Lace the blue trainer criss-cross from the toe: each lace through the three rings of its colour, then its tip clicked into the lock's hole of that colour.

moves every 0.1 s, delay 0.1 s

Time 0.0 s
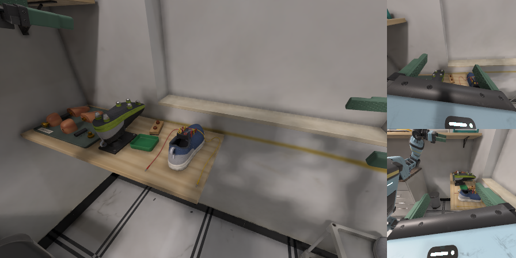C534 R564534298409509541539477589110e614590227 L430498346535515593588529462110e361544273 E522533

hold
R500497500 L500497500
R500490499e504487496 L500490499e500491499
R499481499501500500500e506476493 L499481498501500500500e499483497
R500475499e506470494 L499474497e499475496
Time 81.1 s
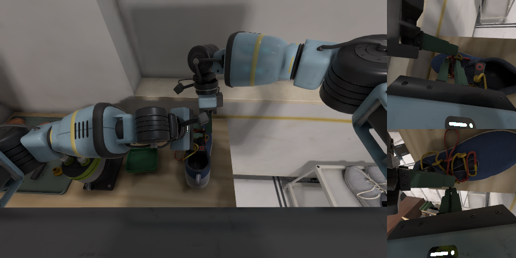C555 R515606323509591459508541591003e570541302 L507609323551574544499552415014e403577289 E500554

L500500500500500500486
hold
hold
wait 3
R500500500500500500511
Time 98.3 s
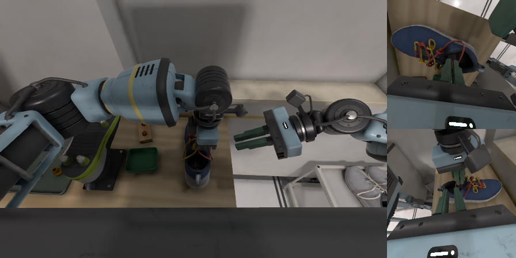C555 R529589301411546503503499600014e638553253 L507607307496600500499500400013e433559303 E500554

L500500501500500500500
hold
L500497500
L500494500
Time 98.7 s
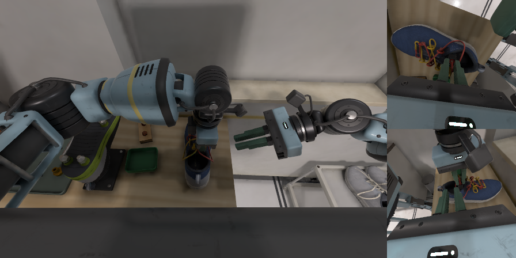C555 R529589301411546503503499600014e638553253 L507607307496600500499500400012e433558303 E500554

L499491500
L499490499
L499491500
L500493500
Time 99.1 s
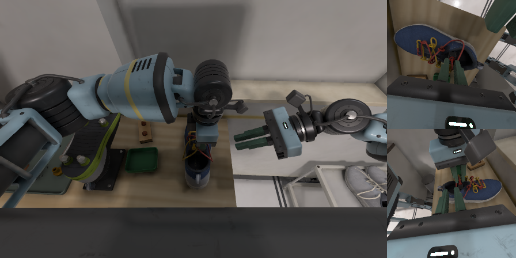C555 R529589301411546503503499600014e638553253 L507603307496600500499500400012e433556303 E500554

L500496500
hold
hold
L500500500500500500488
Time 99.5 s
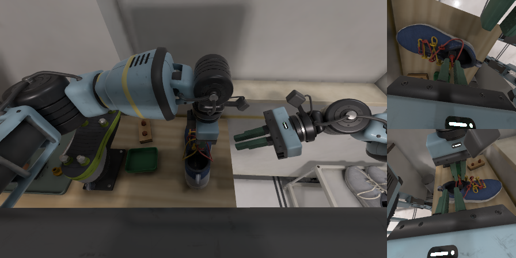C555 R529589301411546503503499600014e638553253 L507602307496600500499500400012e433556303 E500554

hold
hold
hold
L500502500
L500505500
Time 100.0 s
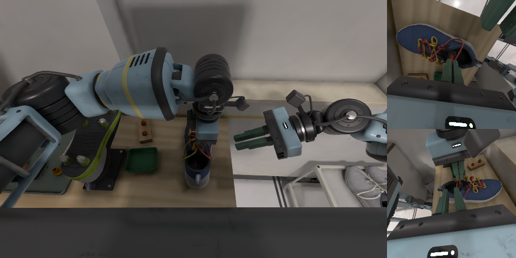C555 R529589301411546503503499600014e638553253 L507602307496600500499500400002e433556303 E500554

L500507500
L500509500
L499511501
L499513500
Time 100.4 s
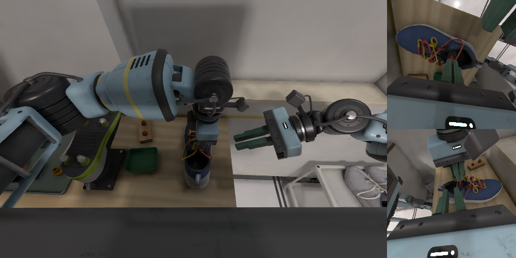C554 R529589301411546503503499600014e638553254 L507603308496600500499500400002e433556303 E500554

L498514500
hold
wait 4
L498516500
L498518500
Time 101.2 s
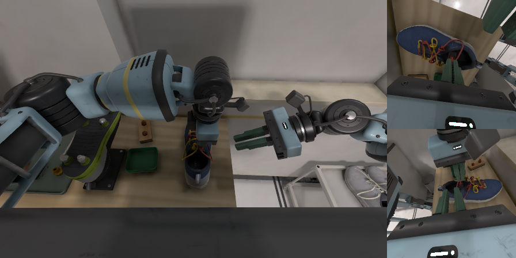C554 R529589301411546503503499600014e638553254 L507603308497600501499501400002e433556303 E500554

L498520500
L498522500
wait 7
R501500503
hold
R500501503
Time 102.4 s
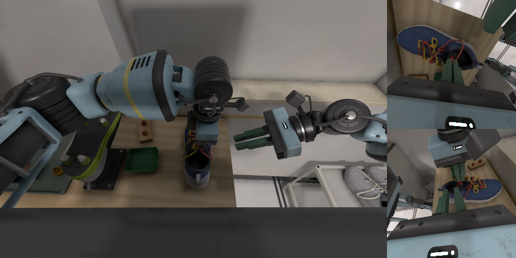C554 R529589301411546503503499600014e638553254 L508603308497600501499501400002e433557304 E500554

hold
hold
L497522499
hold
L497520499
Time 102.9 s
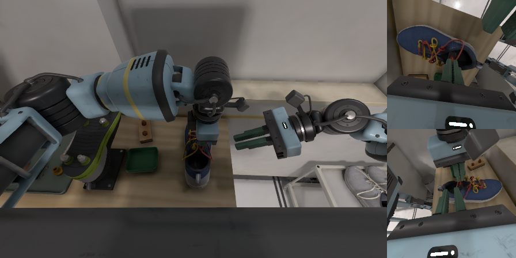C554 R529589301412546503503499600014e638553254 L507604308496600501499501400002e433557303 E500554

R501500502
hold
L498518499
hold
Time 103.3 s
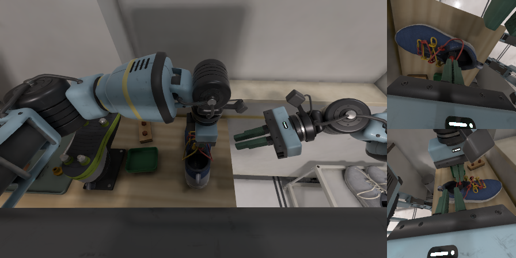C554 R529589301411546503503499600014e638553254 L507604308497600501499501400002e432557303 E500554

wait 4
R500501501
hold
hold
hold
R501501502500500499526 L498508499
R502500502500500497500 L498501499
R503499502501500495500 L498499499
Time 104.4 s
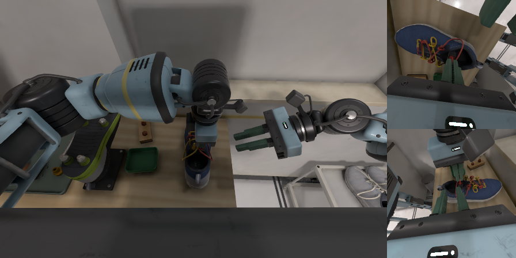C555 R529589301412548503503499600037e638552253 L506603307496600500499500400002e432557303 E500554

R504499502501500494500 L499500499500500501512
R505499502501501494500
R505499502501501494500
R505499502501500494500
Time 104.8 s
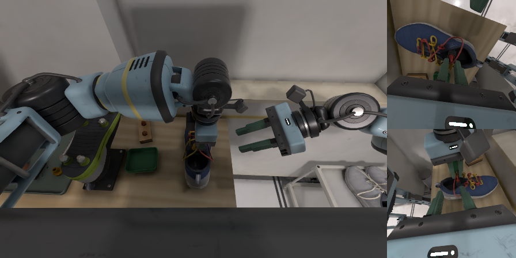C555 R532588302417556505504497600040e638550254 L506603307495600500499500400014e433556303 E500554

R505499502501500495500
R505499502501500494500
R505499502501500494500 L500500500
R504499502501500494500 L499493500e498488501
